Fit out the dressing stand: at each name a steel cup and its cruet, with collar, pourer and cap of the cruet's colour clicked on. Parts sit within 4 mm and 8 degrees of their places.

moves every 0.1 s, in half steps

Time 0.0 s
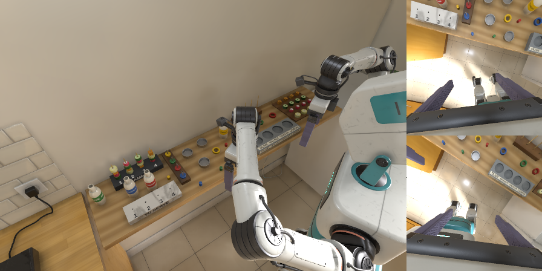C544 R591654402500600500558500581128e652604442 L522669368500600500558500581128e520616294

hold
B503500496
B510500485
B521499470
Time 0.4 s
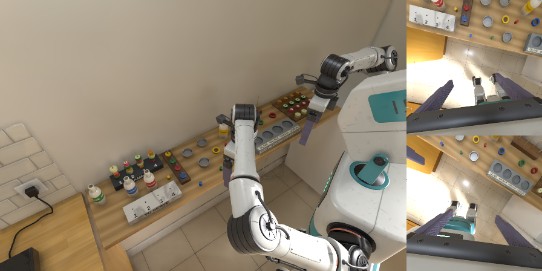C544 R591654404500600500561500579128e652604443 L521669373500600500561500579128e518616298

L498502506 B531499457
R498502506 B538498446
B543498437
L502500501 B547497432
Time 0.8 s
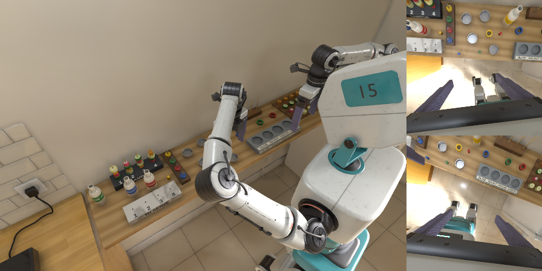C544 R590654421500600500574500567128e657604448 L516669403500600500574500567128e501616326

R502500501 B548497430
B547497431
B544497436
B539498444
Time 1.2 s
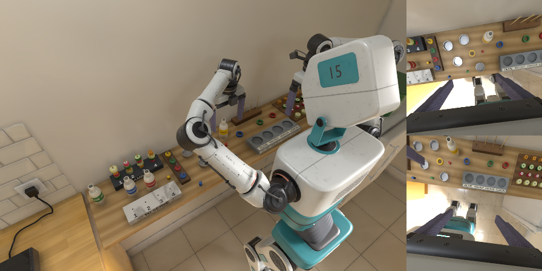C544 R593654441500600500586500551128e665604453 L517669439500600499586500551128e487615368

B532498454
B523499467
B512500481
R499498496 L499498496
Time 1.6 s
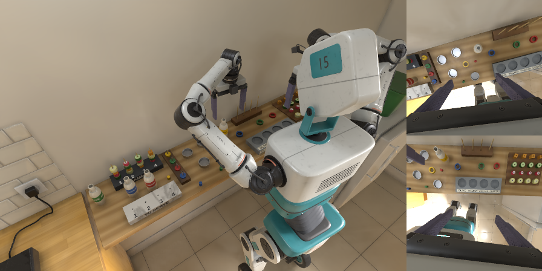C544 R596654450500600500590500543128e669604455 L520670454500600499590500543128e483615390

L497498493
hold
hold
hold
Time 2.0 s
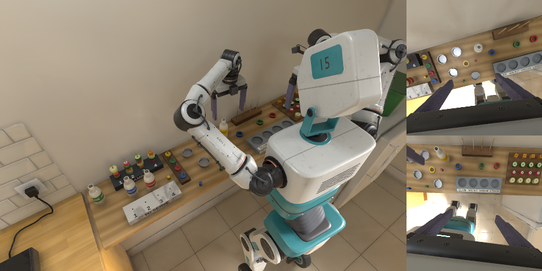C544 R596654449500600500590500543128e669604455 L520669452500600500590500543128e482616389

hold
hold
E506503
E527514
E557529
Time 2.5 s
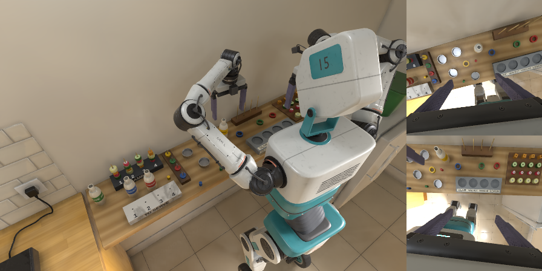C544 R596654449500600500590500543128e669604455 L520669452500600500590500543128e482616389

E583542
E591546
E576539
E547524
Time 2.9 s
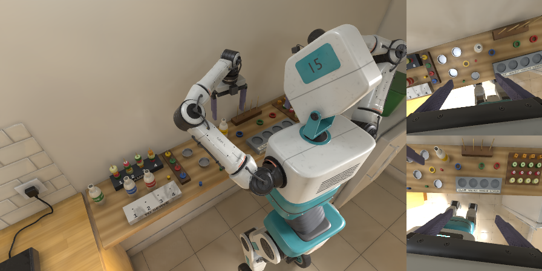C544 R596654449500600500590500543128e669604455 L520669452500600500590500543128e482616389

hold
hold
hold
hold
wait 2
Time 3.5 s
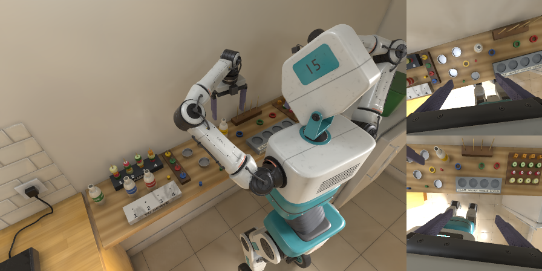C544 R596654449500600500590500543128e669604455 L520669452500600500590500543128e482616389

R482518503500500500460 L485518490500500500460
R462538508500500500460 L471538479500500500460
R444560508500498500460 L458562473500498500460
R434574508e442500520 L453578469
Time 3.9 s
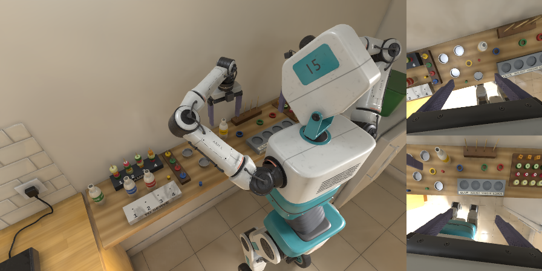C544 R588662450500600500590500543124e662605458 L514677449500600500590500544111e476620384

R429582504500500500460e435500516 L453586466500498500461
R428582500502500501469e429504519 L453588466e460542457
R429582495e425508518 L453590466e465542458
R430584491500498503500e423510514 L453590466e468546458
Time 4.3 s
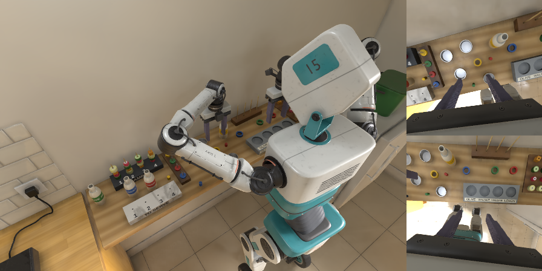C544 R573680450501600500590499544071e646605462 L503697441500600500590500544072e467630375

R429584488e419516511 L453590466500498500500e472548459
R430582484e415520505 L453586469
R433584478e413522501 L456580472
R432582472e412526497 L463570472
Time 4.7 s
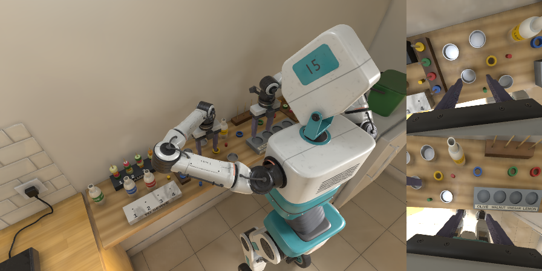C544 R557699446501600500590499545071e627609463 L493717434500600500589500545072e462640366

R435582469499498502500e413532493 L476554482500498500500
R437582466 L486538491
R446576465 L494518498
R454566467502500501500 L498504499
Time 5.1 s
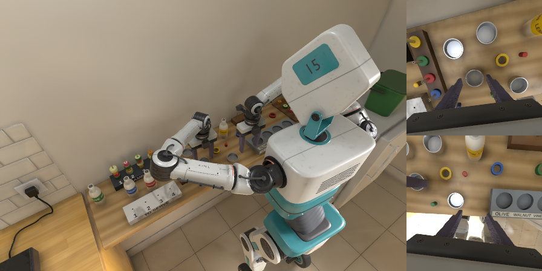C544 R544717439501600500589499545071e608618461 L489726431500600500589500546072e460645363

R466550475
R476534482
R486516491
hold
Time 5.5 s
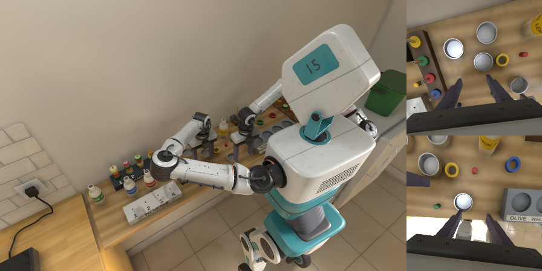C544 R538725435501600500589499545071e599623459 L489726431500600500589500546072e460645363

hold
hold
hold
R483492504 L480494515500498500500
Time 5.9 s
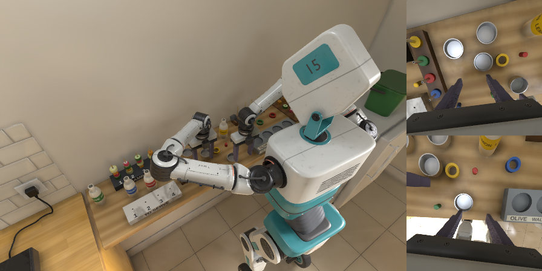C544 R538725435500600500589500545071e600622459 L489726431500600500589500546072e460645363

R464486506 L459486531500496500500
R451488509500498500500 L440482544500494500500
R448494509e474534500 L428480552500492500500
R462508508e481540508 L430490554500492500500
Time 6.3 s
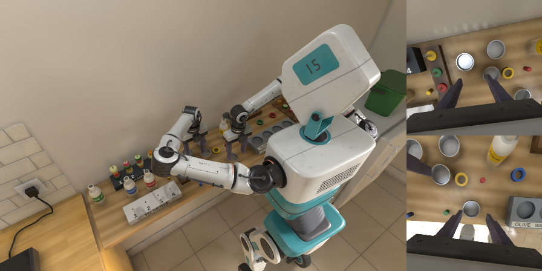C544 R528723436500600500589500546071e595627458 L477722440501600500587500550072e461644368

R481520505e488530508 L438504547502492501500
R493514502e496514505 L459518531
L480524515500498503500
L493518505
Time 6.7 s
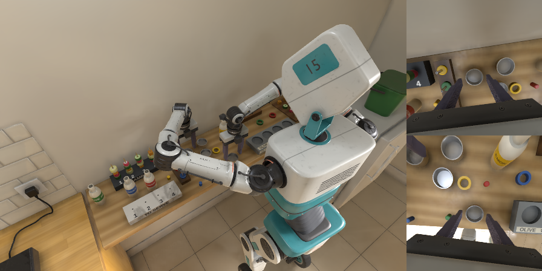C544 R526726437500600500589500546071e593632459 L467725448500600500585500553072e462645374

hold
hold
hold
hold
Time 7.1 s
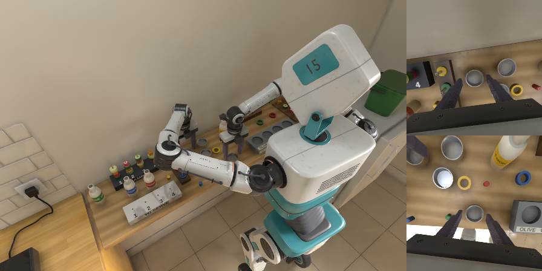C544 R526726437500600500589500546071e593632459 L467726448500600500585500553072e462645374

R502512501 L502512501
R502524501 L502524501
R500526503 L502526501
R499520502e498518509 L500520500
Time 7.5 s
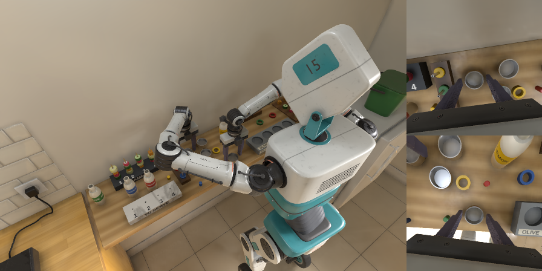C544 R526730438500600500589500546071e592634459 L468730448500600500585500553072e462647375

R500510500e501514508
L500502500
R501500498
hold
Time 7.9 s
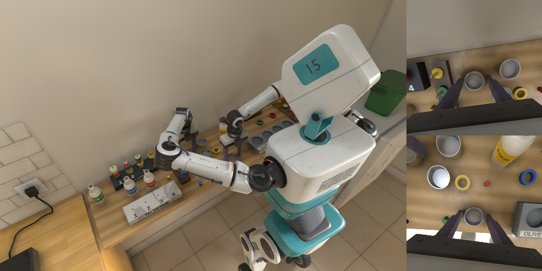C544 R526731437500600500589500546071e592635460 L468731448500600500585500553072e462647375

L500500500
hold
R500500500500500500460 L500500500500500500460
R500500500500500500460 L500500500500500500460
R500500500500500500460 L500500500500500500460
hold
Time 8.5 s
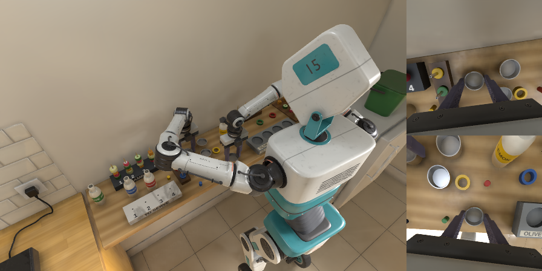C544 R526731437500600500589500546057e592635460 L468731448500600500585500553057e462647375

R500500500500500500490 L500500500500500500460
R500500500500500500490 L500500500500500500490
R502490501500500500490 L500500500500500500490
R506470505 L500500500500500500490
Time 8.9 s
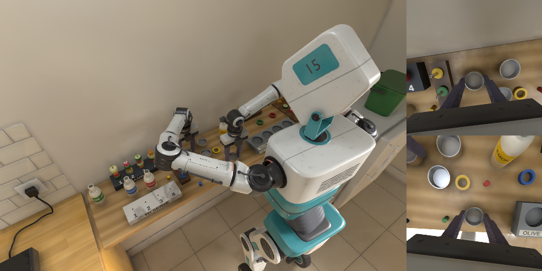C544 R527729438500600500589500546057e592635460 L468731448500600500585500553056e462647375

R524460518 L503488500
R552464535 L510468500
R573472547 L533458507e508474506
R580478553 L569462513
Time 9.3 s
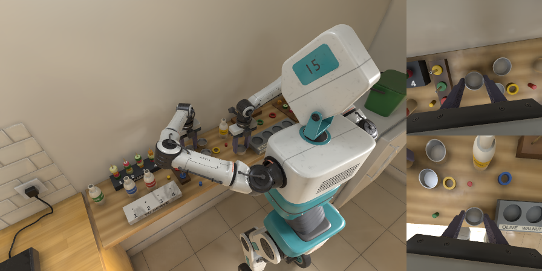C544 R539722446499600500589500546057e604629466 L473724449499600500585500553056e462644375

R583484556 L594472515
R583486556e585480532 L602482514
R583490556e586482524 L605488517500500497500
R585492554e589490521 L605490517
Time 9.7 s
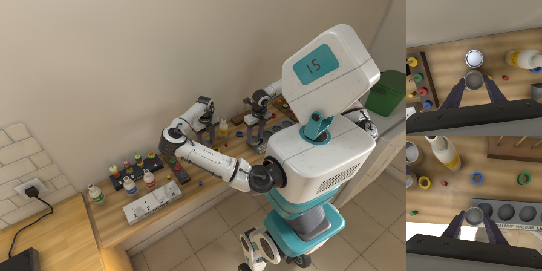C544 R558719458499600500589500546057e624624474 L496720452499600500585501553056e466639383

R585494554e590498520 L605490517
R583492556e591500516 L607490518
R583494556e592502508 L605490517
R583494556e591508503 L607492515
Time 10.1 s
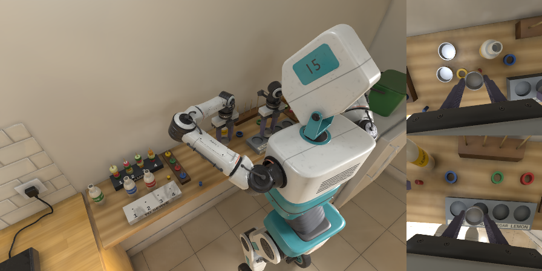C544 R576718471499600500589500546057e645625477 L520718456499600500585501553056e474635396

R583492556e592512498 L605492517
R583494556e590514494 L605490517
R583494556e584516489 L605490517
R583494556e581518484 L605492517
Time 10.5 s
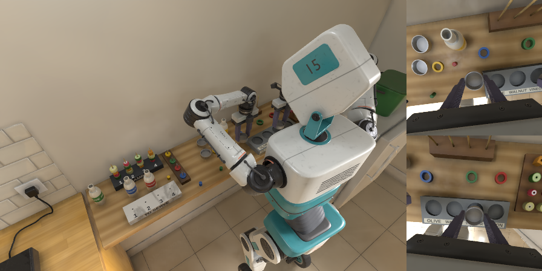C544 R595716483500600500589500546057e665628476 L543716460500600500585501553056e487631410

R579498552 L598496516
R567508545e563536490 L587504514
R549518532e544540497 L565514509
R526524519 L536524507
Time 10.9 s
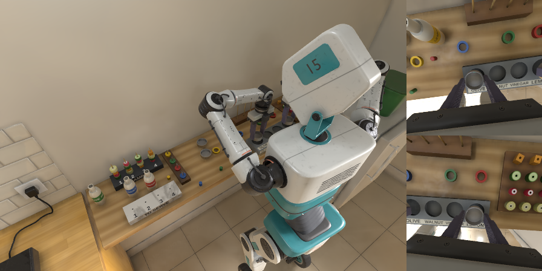C544 R609719492500600500589500546057e679636474 L561718463500600500585500553056e501631420

R509520508 L513522503
R502510501
L500502500
hold
hold
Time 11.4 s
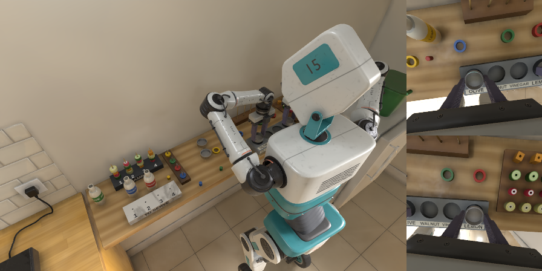C544 R609721493500600500589500546057e680637474 L561720463500600500585500553056e502633421

hold
R500504500 L500504500
R499510502 L500510500
R499518502 L500518500
R500522500 L500522500
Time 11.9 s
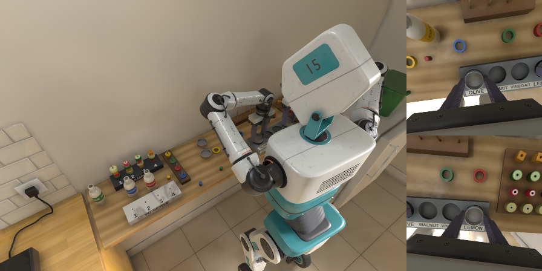C544 R609723493500600500589500546057e680638475 L561723463500600500585500553056e502634422

R501520498 L501520498
R500516500 L501516498
R500508500 L500510500
R500502500
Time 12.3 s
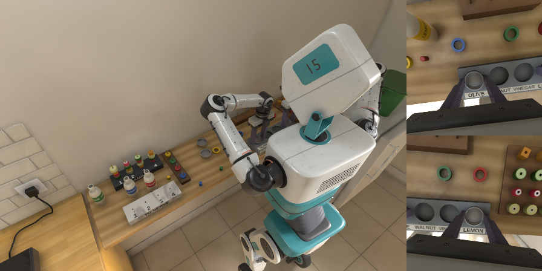C544 R609726493500600500589500546057e679639475 L562726463500600500585500553056e502635423

R500502500
hold
R500502500500500500512 L500500500500500500515
hold
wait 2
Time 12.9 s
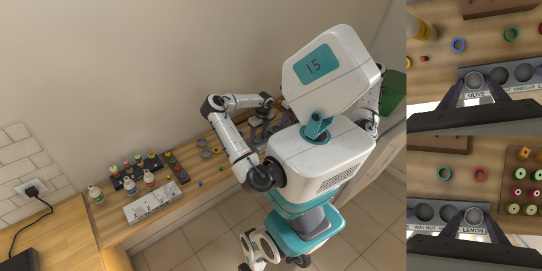C544 R609726493500600500589500546069e680639475 L562726463500600500585500553071e502635423

R498498499 L497498500
R496480499 L493478499500498500500e498482490
R484458497502498501500 L483460496500496500500
R453452495503492503500 L453462487500486500500
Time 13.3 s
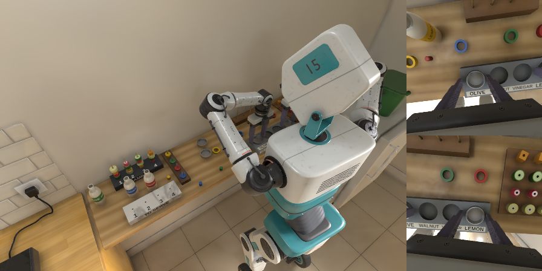C544 R608722493499600501588500547069e679638475 L560722462500600500584500554071e501632420

R420458491505486504500e442466514 L420476481500476500500
R401464488506482505500e425464516 L400492477500472500500
R396466487506480505500e420472515 L397500474498470499500
R398468486505480507500e420478512 L397502474497470500500
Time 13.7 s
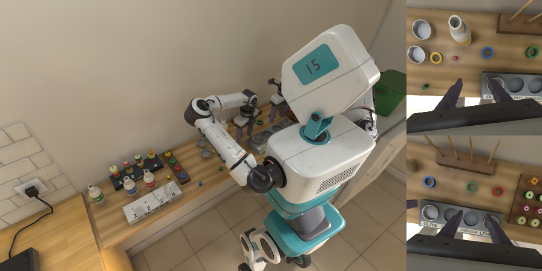C544 R587713490496600504582501558069e663631478 L539719457501600500571499571071e486630408

R395470486506480508500e421482507 L394504475499470502500
R395468486506480508500e421484502 L394504475499470502500
R395468486506480508500e419486498 L394504475500470500500
R395468486506480508500 L394504475500470500500
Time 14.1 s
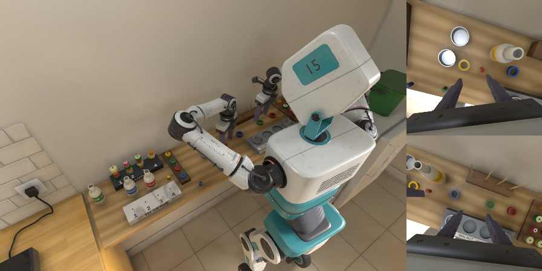C544 R564706487490599508572502570069e645627479 L516720452501600500552499585071e473632392

R396468484506480508500 L398504476499470502500
R398468486506480508500 L407508478499474502500e474512447
R396468487506480508500 L420514481500478503500
R395468486506482508500 L448522488500484503500
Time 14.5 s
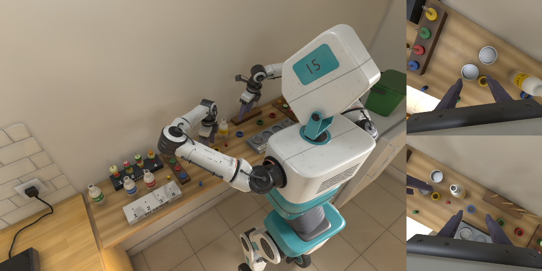C544 R540699483484598510560502580069e626627476 L495722447501600500534500594071e466636379

R396472487506482508500e416502472 L475526495
R408484489506482505500e426506470 L493518499499498502500
R422496490506484505500 L498506499
R448512494503490505500 L500500500
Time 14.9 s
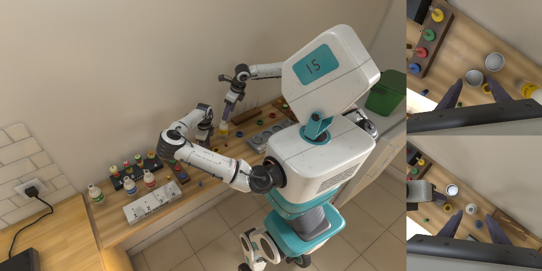C544 R520695481479597512548500588069e609629470 L492726446500600500530500595071e465638379

R474524497502496504500
R492518501
hold
hold
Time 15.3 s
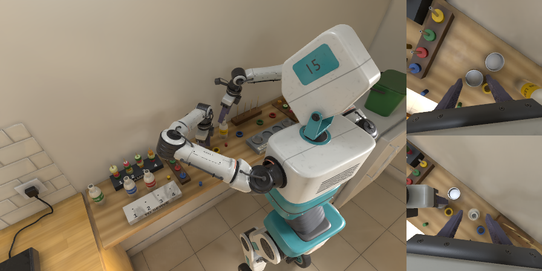C544 R516698480477597512547500588069e607631470 L492725446500600500531500595071e465637379

R500520500500500500473 L500512500
R500542500 L502524501
R499544502 L500526500e493522502
R499532502 L500520500e490526497
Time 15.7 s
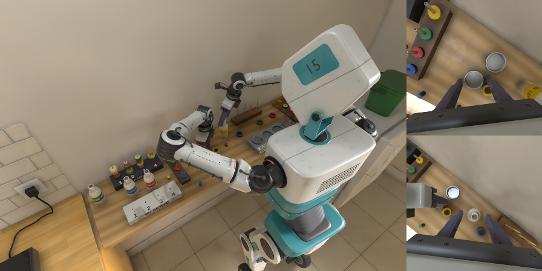C544 R516705480477597512547500588063e606634471 L492729446500600500531501595071e465640380

R498518499 L500512500e496512499
Le498502499
hold
hold
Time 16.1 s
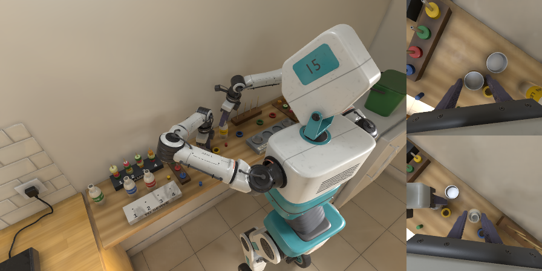C544 R516708480477597512547500588042e606635471 L492731446500600500531500595071e464642380

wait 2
R502500501500500500460 L500500500500500500460
R502500501500500500460 L500500500500500500460
R500500500500500500460 L500500500500500500460
hold
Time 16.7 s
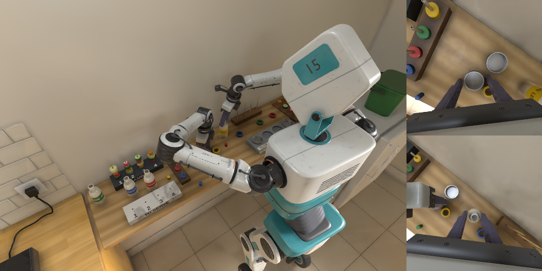C544 R516708480477597512547500588042e606635471 L492731446500600500531500595070e464642380

L500500500500500500460
L500500500500500500490
L500500500500500500490
L500500500500500500490
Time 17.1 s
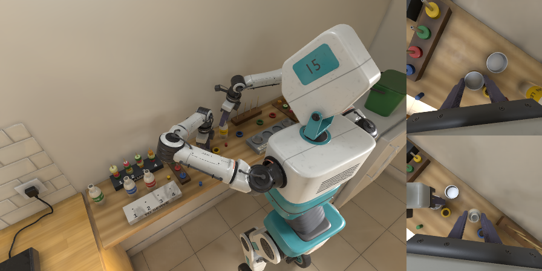C544 R516708480477597512547500588029e606635471 L492731446500600500531500595056e464642380

R500500500500500500471
hold
R503488500 L502488501500502500500
R510468500 L507468504500504500500
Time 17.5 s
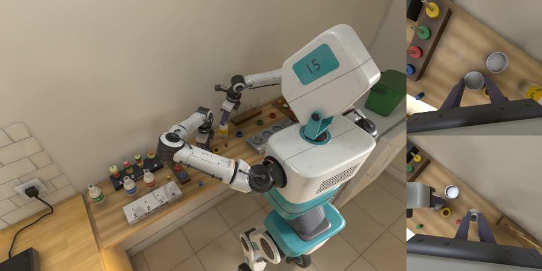C544 R516707480477597512547500588022e607634471 L492730446500600500531500595056e464642379

R533458504 L528460507500512500500
R568464509 L553468515500524500500
R592474514e592468524 L570478522500532500500
R601482516e599474522 L576486524500534500500
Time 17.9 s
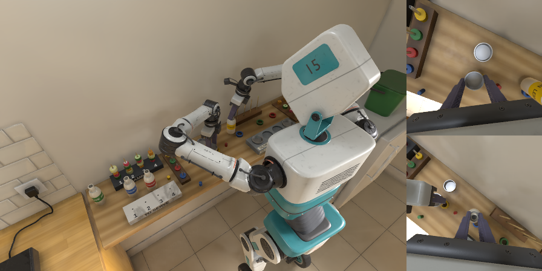C544 R530699482477596512547500588022e620628475 L502723449500600500546500589056e467638385

R605486514e601484519 L575490523500536500500
R605488514e604490513 L575490523500536497500
R605488514e601494506 L576490524500534497500
R605486514e602500502 L575492523500534500500
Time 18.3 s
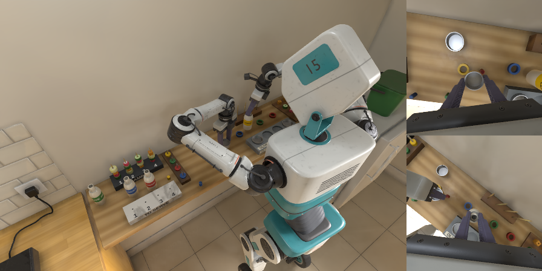C544 R553696485476596512547500588022e644625478 L519721455500600500569500573056e474636397

R605486514e603506494 L575492523500536500500
R605488517e603512489 L575490523501536498500
R605486517e601516482 L575490523501534498500
R605486514e597520477 L576490524501534498500
